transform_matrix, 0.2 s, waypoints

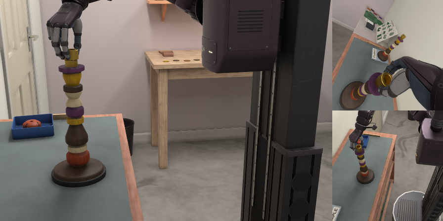R 472 30 1191, -1 0 -100, 58 82 0, 32, tips 13 16 104, 20 61 105, 5 60 105, -9 34 55, -18 33 50. Base. Camera 477 1033 1359, -22 -93 -30, -97 23 0
matrix: -0.816 0.578 -0.007 0.472 0.578 0.816 -0.001 0.030 0.005 -0.005 -1.000 1.191; gripper: 0.032; thumb: 0.013 0.016 0.104; index: 0.020 0.061 0.105; middle: 0.005 0.060 0.105; ring: -0.009 0.034 0.055; little: -0.018 0.033 0.050
base: 0.000 0.000 0.000

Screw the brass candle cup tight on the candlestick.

matrix: -0.728 0.686 -0.007 0.472 0.686 0.728 0.002 0.031 0.006 -0.004 -1.000 1.191; thumb: 0.013 0.014 0.104; index: 0.020 0.057 0.105; middle: 0.005 0.061 0.106; ring: -0.008 0.033 0.055; little: -0.018 0.032 0.049
base: 0.001 0.000 0.000
